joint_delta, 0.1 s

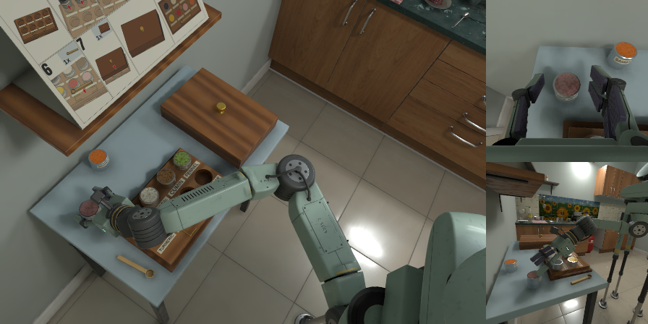R joints 56 93 -88 104 -136 67 69, 916 -72 842, 79 -16 -60, -20 -98 1, 70. Torso joints 540. Base. Camera 535 190 1775, 5 -50 -86, -94 -32 13

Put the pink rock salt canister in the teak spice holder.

R498485488494480489505500 B500500500
